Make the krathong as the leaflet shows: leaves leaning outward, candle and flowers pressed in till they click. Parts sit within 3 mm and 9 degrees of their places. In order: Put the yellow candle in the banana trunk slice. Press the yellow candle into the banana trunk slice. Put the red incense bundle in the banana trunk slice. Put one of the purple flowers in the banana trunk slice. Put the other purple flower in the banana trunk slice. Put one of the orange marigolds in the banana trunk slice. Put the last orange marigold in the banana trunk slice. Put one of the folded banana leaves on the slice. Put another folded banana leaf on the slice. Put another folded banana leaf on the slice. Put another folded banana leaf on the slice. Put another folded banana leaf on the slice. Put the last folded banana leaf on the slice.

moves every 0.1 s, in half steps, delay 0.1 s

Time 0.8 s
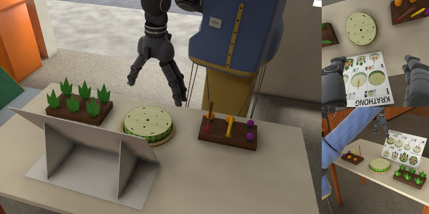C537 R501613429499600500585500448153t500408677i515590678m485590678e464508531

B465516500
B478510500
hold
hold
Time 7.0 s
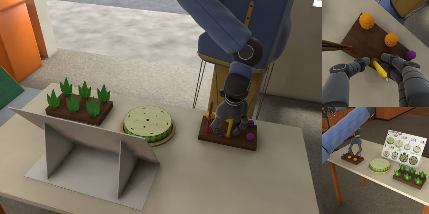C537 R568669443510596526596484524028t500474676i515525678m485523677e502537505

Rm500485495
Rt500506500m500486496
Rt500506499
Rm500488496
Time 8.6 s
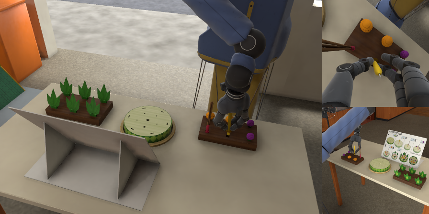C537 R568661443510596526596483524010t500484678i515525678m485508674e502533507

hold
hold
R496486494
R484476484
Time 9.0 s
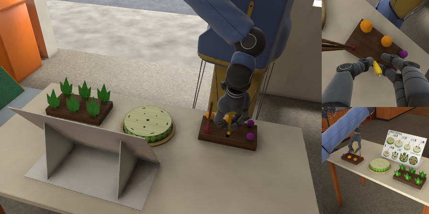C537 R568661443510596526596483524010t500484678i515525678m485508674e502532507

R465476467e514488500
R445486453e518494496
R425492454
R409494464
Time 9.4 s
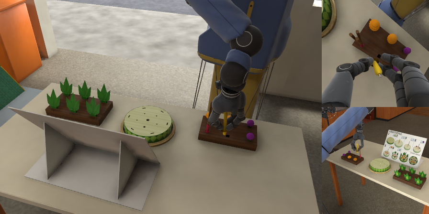C537 R560657437510596527596483524010t500484678i515525678m485508674e504530508

R400494484
R396494504
R396494522500500504500e461488527
R401494532500500506500
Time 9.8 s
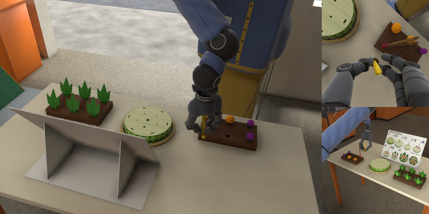C537 R542656432511596527596483524010t500484678i515525678m485508674e498529511

R405494542500500506500e445500529
R409496548502500506500e441504531
R409496556502500508500
R415494562502500508500
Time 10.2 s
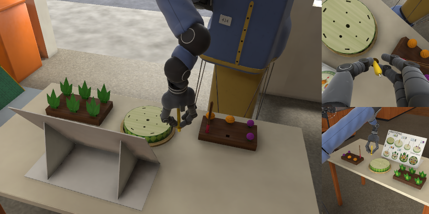C537 R518656441508596527596486524010t500484678i515525678m485508674e486527519

R419494566502500508500
R425498566504500506500
R433502557504500506500e469490533
R447506545e477494525
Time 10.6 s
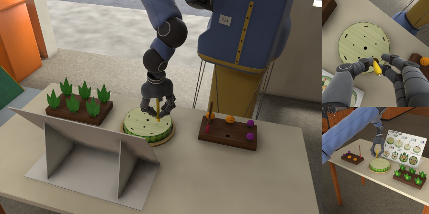C537 R499655455503596528597490523010t500484678i515525678m485508674e475523530

R469510529502500504500e480510512
R486514514e482524500
R498510504
hold
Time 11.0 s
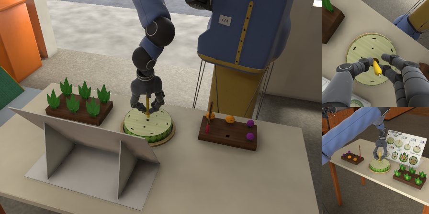C537 R491658462501596529597492523010t500484678i515525678m485508674e469524535

hold
hold
hold
R502500502
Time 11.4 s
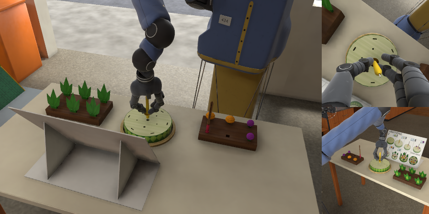C537 R491658462501596529597492523010t500484678i515525678m485508674e469524535

R504504502498500500500
R504506500
R504506500
R504510500
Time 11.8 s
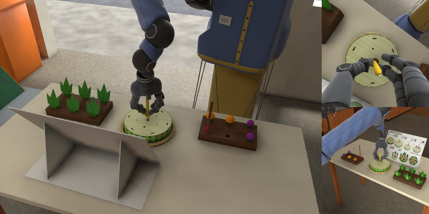C537 R491660462501596529597492523010t500484678i515525678m485508674e468525535

R502514502
R502516502
R502514502
R504514500
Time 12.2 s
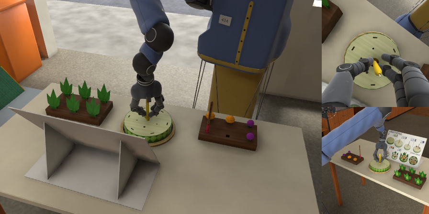C537 R491663462501596529597492523010t500484678i515525678m485508674e468527534

R502514500
R502516500
R502516500
R502518502
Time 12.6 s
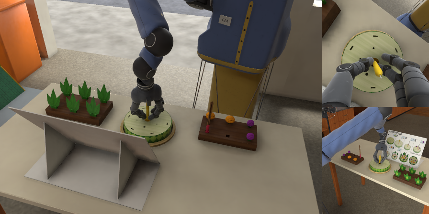C537 R491666462501596529597492523010t500485678i515525678m485508674e467529533

R502524502e488530492
R502524502e488530492
Re492528490
hold
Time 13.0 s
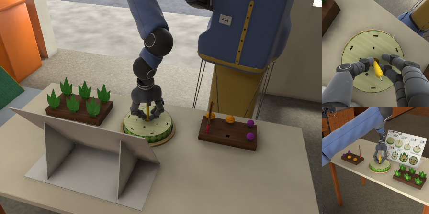C537 R491667462501596528597492523010t500485677i515525678m485509673e466531533

hold
R504512502
R504502502
R504496502
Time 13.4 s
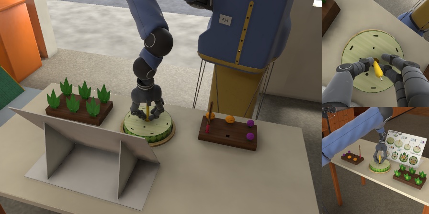C537 R491667462501596528597492523009t500485677i515525678m485509673e465532533

R504492502
hold
hold
R502494502
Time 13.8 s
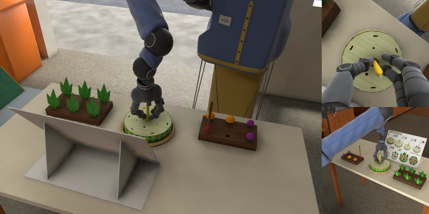C537 R491666462501596529597492523010t500485678i515525678m485509674e465531533

hold
Rt500505498m500492497
R502498502t500502499m500497499
R502502502t500499500i500501500m500501500
Rt500498500i500503500m500502500
Rt500497500i500504500m500503500
Rt500496500i500505500m500505500
Rt500484499i500510500m500516502
Rt500482499i500507500m500520503
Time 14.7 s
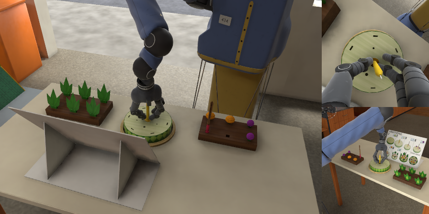C537 R491666462501596529597492523016t500482677i515529678m485511674e465532533

Rt500483499i500503500m500514503
Rt500489499i500497500m500506502
Ri500494500
Rt500497500i500494500
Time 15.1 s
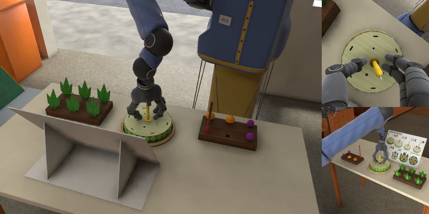C537 R491666462501596529597492523044t500465676i515534678m485529678e465532533

Rt500500501
Rt500502501
Rt500503501
Rt500504501
Rt500505501
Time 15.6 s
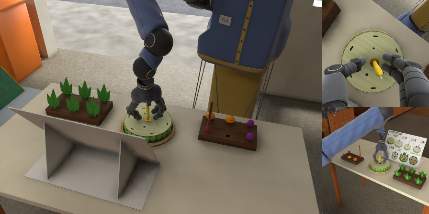C537 R491666462501596528597492523042t500465676i515529678m485529678e465531533

R504500500
R504492500t500504500
R504476502t500504500
R502454502
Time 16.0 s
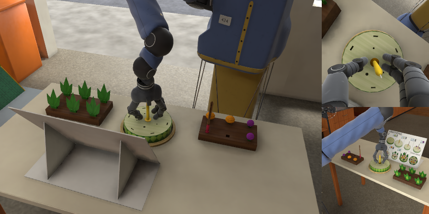C537 R491665462501596529597492523037t500469677i515529678m485528678e465531533

R502436502t500501499e514464512
R504420500e520454514
R508408498t500499500e524452513
R514402490498504502500e524454515
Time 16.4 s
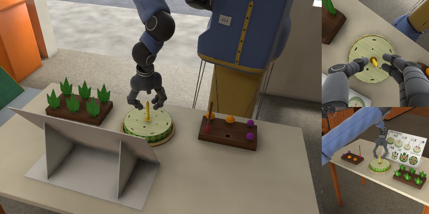C537 R491651462501596528597492523035t500471676i515528678m485528678e468523537

R526402479494510502500e522458516
R541414467488518502500e516470512
R555434453484524504500e510486502
R569458441480528506500e510500490
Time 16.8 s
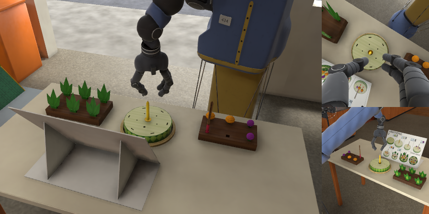C537 R496634458502597523598494516036t500470677i515528678m485528678e472513542

R581476434478530508500e514510478
R591488438478530508500e519512472
R597490448478530508500e525510467
R601490460478530510500e531504469
